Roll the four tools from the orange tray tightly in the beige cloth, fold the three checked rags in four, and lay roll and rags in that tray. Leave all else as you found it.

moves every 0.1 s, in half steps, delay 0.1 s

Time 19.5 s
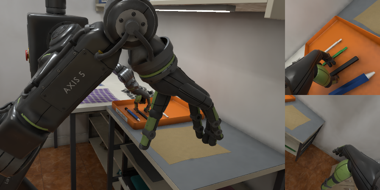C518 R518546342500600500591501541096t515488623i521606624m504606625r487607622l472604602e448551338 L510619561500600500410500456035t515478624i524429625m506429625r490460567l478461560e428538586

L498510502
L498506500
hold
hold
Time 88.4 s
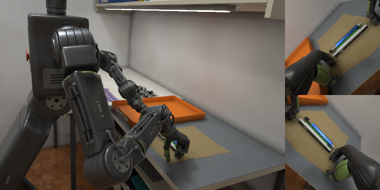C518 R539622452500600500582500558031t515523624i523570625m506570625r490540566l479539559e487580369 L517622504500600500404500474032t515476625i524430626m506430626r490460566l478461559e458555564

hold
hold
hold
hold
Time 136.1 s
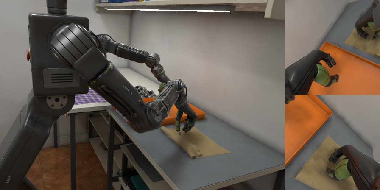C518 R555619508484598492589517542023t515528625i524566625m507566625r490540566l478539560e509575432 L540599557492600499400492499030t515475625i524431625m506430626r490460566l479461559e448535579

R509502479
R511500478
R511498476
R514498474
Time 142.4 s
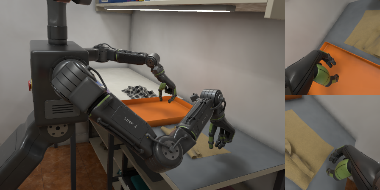C518 R580613463488599493586514550023t515528625i524566625m507566625r490540566l478539560e522587397 L540599557492600500400492500030t515475625i524431625m506430626r490460566l479461559e447548581

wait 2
Lt498511500i497505501m498506501
Lt497517499
Lt498516500i498505501m498506501
Li499506500m500508499
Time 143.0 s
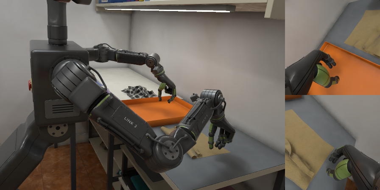C518 R580613463488599493586514550023t515528625i524566625m507566625r490540566l478539560e522587397 L540599557492600499400492500035t514484625i522434626m504434627r490460566l479461559e447548581

Li500507499m500507499
Lt500501500i500506499
Li500504499
hold
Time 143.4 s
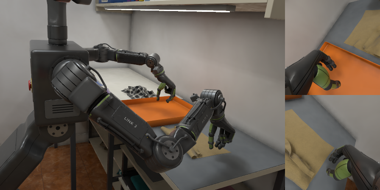C518 R580613463488599493586514550023t515528625i524566625m507566625r490540566l478539560e522587397 L540599557492600499400492500036t513493625i521441626m504442626r490460566l479461559e447548581

hold
hold
hold
L498498502
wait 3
Rt498489500i498497500m498496501
Rt498486500
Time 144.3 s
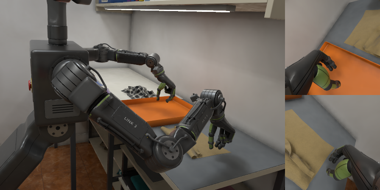C518 R580613463488599493585514550023t515528625i524566625m507566625r490540566l478539560e522587397 L540599557492600499400492500035t513493624i521443625m504443626r490460566l479461559e447549581

Rt498486500i498497500
Rt498487499i499497500m499496500
Ri500497500m499495499
Ri500497500
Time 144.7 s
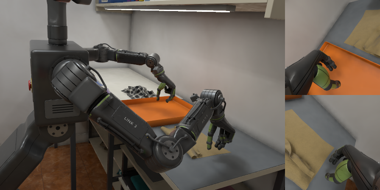C518 R580613463488599493585514550035t513511624i521562625m504561626r490540566l478539560e522587397 L540599557492600499400492500035t513493624i521443625m504443626r490460566l479461559e447549581

Ri500497500m500497499
Ri500497500
Ri500497500
hold
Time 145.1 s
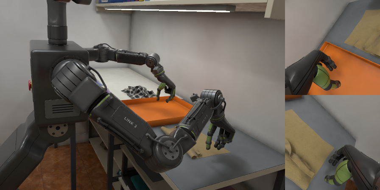C518 R580613463488599493586514550035t512508624i521559625m504557625r490540566l478539560e522587397 L540599557492600499400492500035t513493624i521443625m504443626r490460566l479461559e447549581

hold
R502496502500496500500 L504500493500502500500
R505496507502490498500 L514502485500504498500
R512496513503482497500 L526504475500508498500
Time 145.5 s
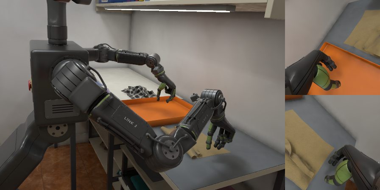C518 R581613463488599493584514552034t512507624i521557625m504557625r490540566l478539560e522587397 L541599556492600500400492501035t513493624i521443625m504443626r490460566l479461559e448549581

R515496517503476497500 L536506465501512496500
R518494522505472497500 L543508460501514496500
R520494523505470495500 L546508457499516496500
R520492523506468493500 L547508455499516496500
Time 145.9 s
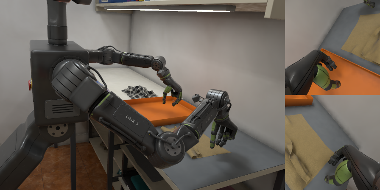C518 R585612468493600494572509569034t512507624i521557625m504557625r490540566l478539560e524585400 L551602548494600500401494511035t513493624i521443625m504443626r490460566l479461559e457551575

R520494523505468495500 L546510457499514494500
R520494523505470495500 L546510457499514494500
R519494525505470495500 L546508457499514494500
R518496522505472495500 L544510458501514496500
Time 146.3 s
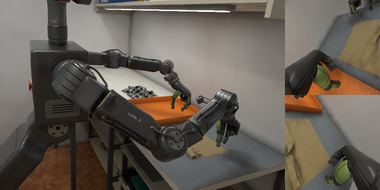C518 R590611473498600497554504584034t512507624i521557625m504557625r490540566l478539560e526581405 L561604538498600500402498522035t513493624i521443625m504443626r490460566l479461559e467554567

R516498520505474497500 L541512464501514496500
R511500517505478497500 L534518466499512496500
R507504514503484497500 L526522473499508496500
R504510509502490498500 L521524480
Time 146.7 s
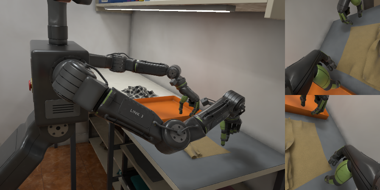C518 R594612477500600500540500592034t512507624i521557625m504557625r490540566l478539560e528579410 L570609531500600500405500530035t513493624i521443625m504443626r490460566l479461559e474557559

R503512507500492500500 L518526481500504498500
R501510506500494500500 L516526483500504498500
R500508508500494498500 L516524485500504498500
R501506506 L511518488
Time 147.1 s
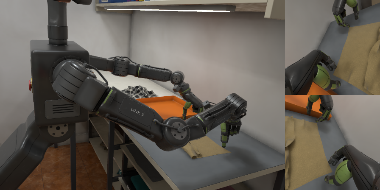C518 R594615479500600501535499594034t512507624i521557625m504557625r490540566l478539560e528578412 L574615528501600500406500533035t513493624i521443625m504443626r490460566l479461559e477560552

R500502502500498500500 L504510493500502500500
R498500500500498500500 L501502496
hold
hold
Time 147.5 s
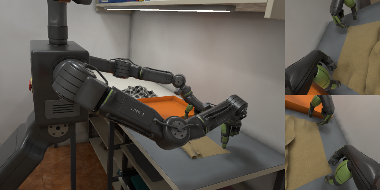C518 R595616479501600501534499594034t512507624i521557625m504557625r490540566l478539560e528578413 L575616526500600500406500534035t513493624i521443625m504443626r490460566l479461559e479561550

hold
hold
hold
L496496501
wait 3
R495500503 L498500500
R493502505 L498502500
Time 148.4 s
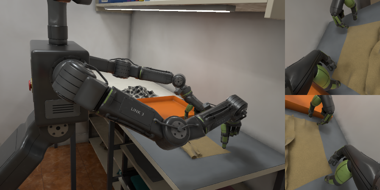C518 R595616479501600501534499594034t512507624i521557625m504557625r490540566l478539560e528578413 L575616526500600500406500534035t513493624i521443625m504443626r490460566l479461559e479561550

R490506506 L499506496
R488510510 L500510492
R487512512 L500512492
R488512510 L499512494
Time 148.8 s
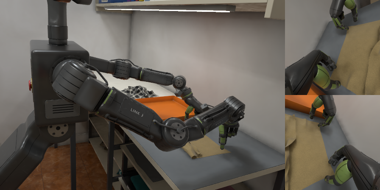C518 R593618481501600501534499594034t512507624i521557625m504557625r490540566l478539560e528579413 L576618525500600500406500534035t513493624i521443625m504443626r490460566l479461559e479562549

R490512506 L499512496
R493510505 L498510498
R495508503 L496508499
R498506502 L496506499
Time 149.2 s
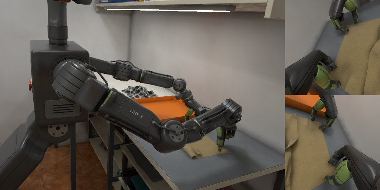C518 R592621482500600501534499594034t512507624i521557625m504557625r490540566l478539560e527581413 L576621525500600500406500534035t513493624i521443625m504443626r490460566l479461559e480563547

R498504500 L496504499
R498502500
L496502501
hold
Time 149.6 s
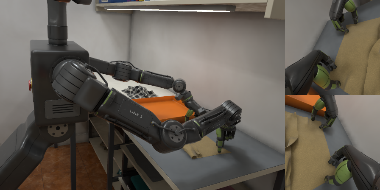C518 R592623482500600501534499594034t512507624i521557625m504557625r490540566l478539560e526582414 L576622524501600500406501534034t513493624i521444625m504443625r490460566l479461559e480564546

hold
hold
hold
L496502501500500500500
R498496502
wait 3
L496502501500500498500
R496498501 L496502501498500498500
R496500501502500500500 L496502501498500498500
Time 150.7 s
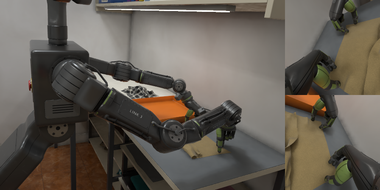C518 R592622482500600501534499594034t512507624i521557625m504557625r490540566l478539560e526582414 L576622524502600500406501534034t513493624i521444625m504444625r490460566l479461559e479564547

R498500500 L496502501498500498500
Le499498504
hold
Lt500501500
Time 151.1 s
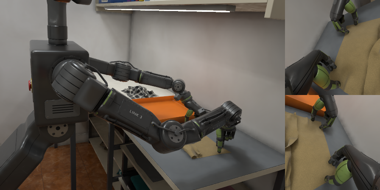C518 R592623482500600502534498594034t512507624i521557625m504557625r490540566l478539560e526582414 L576622524503600499406503534035t512493624i521444625m504443625r490460566l479461559e479564548

Lt500502500
Rt503511500i502497500m502496500 Lt503489500i502503500m502505500
Ri502496500 Li503504500
Rt503511500i502496500m502496500 Li502504500m502505500
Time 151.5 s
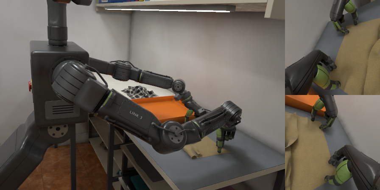C518 R592623482500600502534498594032t512509624i522556625m505557625r490540566l478539560e526582414 L576622524503600499406503534035t512493624i522444625m504444626r490460566l479461559e479564548

Rt501508500i501496500m501496500 Lt502489500i501505500m501506499
Rt500507500m500497500 Lt501489500i500505500m500506500
Rt500507500 Lt501493500i500505499
Rt500507500 Lt501489499i499503499m500502499
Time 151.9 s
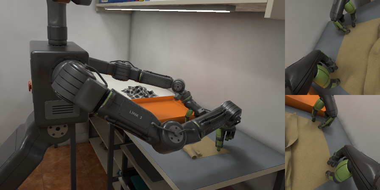C518 R592623482500600502534498594015t515522624i524551626m507551625r490540566l478539560e526582414 L576622525503600500406503534022t514487625i524449626m507451626r490460566l479461559e479564548

Rt500506500 Lt502483498i498506498m499506497r500500498l500500498
Rt500506500 Lt502476495i498506497m499509495r500500497
Rt500506500 Lt502476495l501500497
Rt500506500 Lt502483496i499504498r500500497l501499497
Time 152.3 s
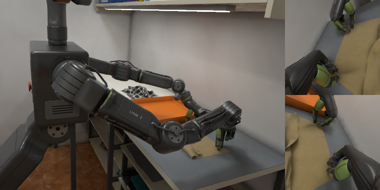C518 R592623482500600502534498594006t515529624i524551625m506551625r490540566l478539560e526582414 L576622525503600499406503534003t515474624i522457623m506457623r490460564l479461558e479564548

Rt500505500 Lr500500497
Rt500505500 Ll500500498
Rt500505500 Lt501489497r500500497l500500498
Rt500505500 Ll500500498
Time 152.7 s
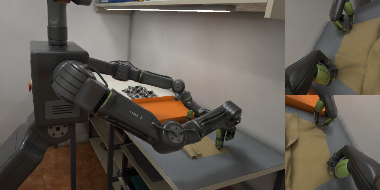C518 R592623482500600502534498594000t515536624i524551625m506551625r490540566l478539560e526582414 L576622524503600499406503534000t515467623i522458623m506459622r490460561l479460555e479564548

Rt500505500 Lt501489497r500499497l500499498
Rt500504500 Lt501489497l500499498
Rt500502499i499498499m500498499r500500499 Lr500499498
Rt501508497i499495498m500496498r500500498l501500498 Lr500499498l500499499
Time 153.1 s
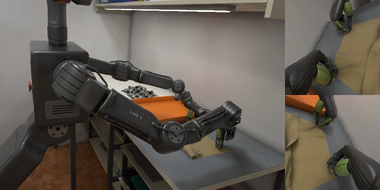C518 R592623482500600502534498594000t515541625i524551625m506551625r490540566l478539560e526582414 L576622524503600499406503534000t515466623i523458623m506459622r490459558l478459552e479564548

Rt501514494i498493497m499493496r500500497l501500497 Ll500499499
Rt500506498i499497499m500497499r500500497l501501497 Lr500499499
Rt500502500i499499500m500499500r500500497l501500497 Lr500498499
R498494500t500502500r500500497
R498492500r500501498l500500498
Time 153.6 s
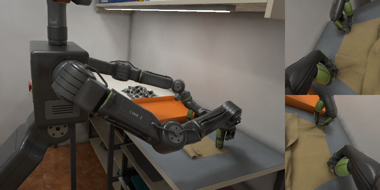C518 R592623482500600502534498594000t515541624i524550625m506550625r490540562l479539556e526582414 L576622524503600499406503534000t515466623i523458623m506459622r490457556l478458551e479564548

R498490500l500501499
R498490502498500500500
hold
hold
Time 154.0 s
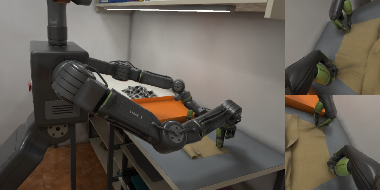C518 R592621482500600501534499594000t515541624i523550625m506550625r490541561l479540555e527582414 L576622524503600499406503534000t515466623i523458623m506459622r490457556l478458551e479564548

hold
Rt500495500i500504501m499504500
Rt499490502
Rt499489502
Rt499488501i499504500m499504500
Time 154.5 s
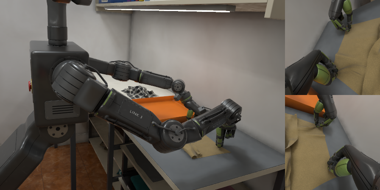C518 R592621482500600501534499594000t515538625i523553626m506552625r490541561l479540555e527582414 L576622524503600499406503534000t515466623i523458623m506459622r490457556l478458551e479564548

Rt499490500i499504500m499504500
Rt499490500m499503500
Rt498488500i499503500
Rt498488500i499501500
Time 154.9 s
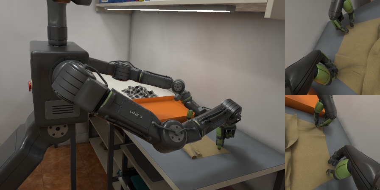C518 R592621483500600501534499594018t513524626i522557626m504557625r490541561l479540555e527582414 L576622524503600499406503534000t515466623i523458623m506459622r490457556l478458551e479564548

Rt498489499i499499499
Rt498490499
Rt499492498
hold
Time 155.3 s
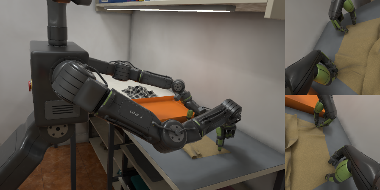C518 R592621483500600501534499594031t511511625i521557625m504557625r490541561l479540555e527582414 L576622524503600499406503534000t515466623i523458623m506459622r490457556l478458551e479564548

Rt500498499
R498498500t500501500
R498502500t500501500
R498506500
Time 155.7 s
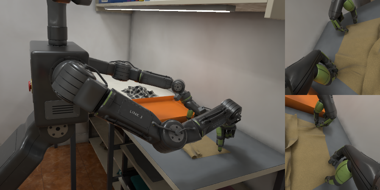C518 R592621482500600501534499594035t511507624i521557625m504557625r490541561l479540555e527582414 L576622524503600499406503534000t515466623i523458623m506459622r490457556l478458551e479564548

R498506500
R498504500
R498504500
hold
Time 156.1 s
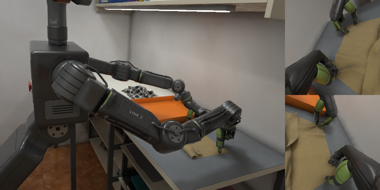C518 R592623482500600501534499594035t511507624i521557625m504557625r490541561l479540555e526582414 L576622524503600499406503534000t515466623i523458623m506459622r490457556l478458551e479564548

hold
Lt501489497
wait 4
R498500500
hold
hold
Rt502512500
Rt501511501
Rt501510501
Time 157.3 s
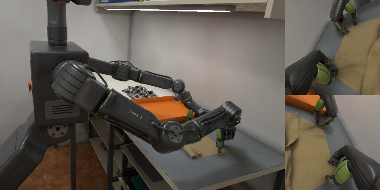C518 R592623482500600501534499594030t511512624i521557625m504557625r490541561l479540555e526582414 L576622525503600499406503534000t515466623i523458623m506459622r490457556l478458551e479564548

Rt501509501
Rt501510500
Rt501512500
Rt502513499
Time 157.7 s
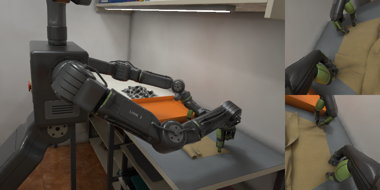C518 R592623482500600501534499594024t512518626i521557625m504557625r490541561l479540555e526582414 L576622524503600499406503534000t515466623i523457623m506459622r490457556l478458551e479564548

Rt502513499
Rt502513499
hold
Rt502514498
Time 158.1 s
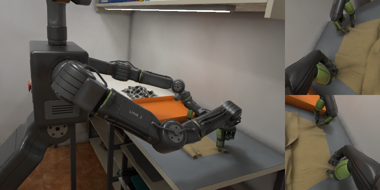C518 R592623482500600500534500594016t513526626i521557625m504557625r490541561l479540555e526582414 L576622524503600499406503534000t515466623i523457623m506459622r490457556l478458551e479564548

Rt503516496
Rt503516496
Rt501506498
Rt499496501
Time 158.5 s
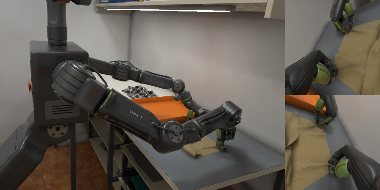C518 R592623482500600501534499594000t516541622i521556625m504557625r490541561l479540555e526582414 L576622524503600499406503534000t515466623i523458623m506459622r490457556l478458551e479564548

hold
Rt499495502
Rt500497501
Rt501503501i502498501m502496501r500499505l500499505
Rt501504500i503497500m502496500
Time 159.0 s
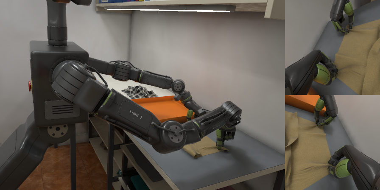C518 R592623482500600501534499594005t514537624i521556625m504557625r490541561l479540555e526582414 L576622524503600499406503534000t515466623i523458623m506459622r490457556l478458551e479564548

Ri502496500m502496500
Rt500506500i501495500m501494500
Ri500495500m500495500
Rt500507500i500494499m500494500
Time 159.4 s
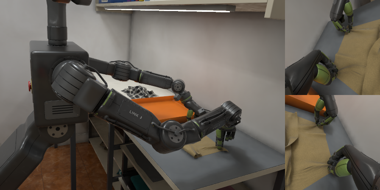C518 R592623482500600501534499594000t515538625i524552626m507552626r491540566l479539560e526582414 L576622524503600499406503534000t515466623i523457623m506459622r490457556l478458551e479564548

Rt501508498i499496499m499496498
Rt502516494i497493497m499492496r500501498l500500498
Rt502523491i496490496m498489494r500500497
Rt503524491l501500497
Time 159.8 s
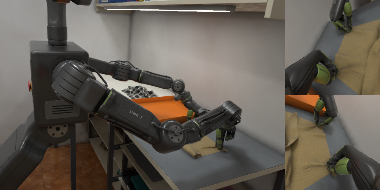C518 R592623482500600501534499594000t514538626i524550626m507551626r490540565l479539559e526582414 L576622525503600499406503534000t515466623i523458623m506459622r490457556l478458551e479564548

Rr500500497l501501497
Ri497490496r500500497
Rl500500498
Rr499500497l500500498 L498500500
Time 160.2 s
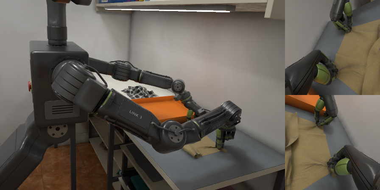C518 R592623482500600501534499594000t514540625i524550626m504549626r491540561l479540555e526582414 L576622525503600499406503534000t515466623i523458623m506459622r490457556l478458551e479564548

R498500500l500500498 L498498500
R498496500r500501497l500501498 L496494499
R496490499l500501498 L496490499500500500500
R496486499r500501498l500501498 L494486501
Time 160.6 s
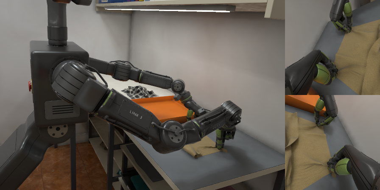C518 R592623482500600501534499594000t514540625i524550626m504549626r490541558l479541553e526582414 L576622524503600499406503534000t515465623i523457623m506459622r490457556l478458551e479564549

R494482499r499501499 L492484500502500500500
R494480499502500498500r499501499l500501499 L492482498t501489496
R495480497r500501499 L492482498
R493480496501500496500r500502499 L490482498
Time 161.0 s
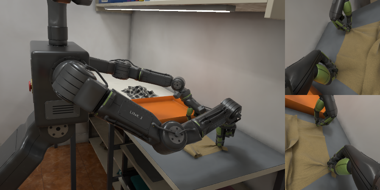C518 R591620482501600502534498594000t514540625i524550626m504549626r490541557l478542551e527582413 L575619524502600500406502534000t515465623i523457623m506459622r490457556l478458551e478562550

R490478498 L488480497503500497500t501490497i499501499m499499499
R489480496501500496500 L488478497503500495500
R489480496501500494500 L488480497503500497500t501492497i499500499m500498499
R490482498501500494500 L488484497503500497500t500502501i500498501m501496502r499499498l500499498
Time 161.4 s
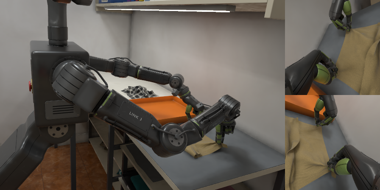C518 R590615481504600503534496594000t514540625i524550626m504549626r490543556l478542551e526583409 L573615524505600502406504534000t516463622i523454624m505456622r490457556l478458551e476560554

R494486499 L491488496t500505501i500497501m501495502r499500500l501500500
R496492499 L494492499r500501502l501501502
Lt500502500i500499500m500499500r500502504l501502504
Lt501494498i499503498m499503498
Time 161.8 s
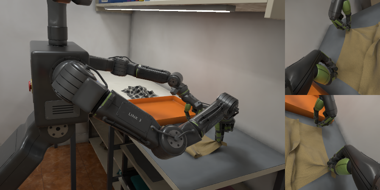C518 R589614481506600503534495594000t514540625i524550626m504549626r490543556l478542551e526583408 L572613523506600503406504534000t515467623i523452624m506452624r490458557l478459552e475559555

Lt500500501i501498501m500498501r500502507l500501505
Lt499498502r500502508l500501506
hold
Lt499504501i500496501m499496500
